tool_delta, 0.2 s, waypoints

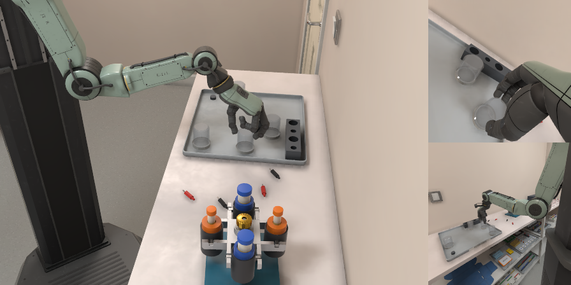R 100 808 1184, 0 100 0, 97 0 -24, 47, tips 19 22 149, 31 87 150, 8 88 150, -13 48 80. Base. Camera 883, 0 58 81, 100 0 0

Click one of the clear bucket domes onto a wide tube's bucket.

R500500500500500500484t501517497i499493498m500492497r500500498
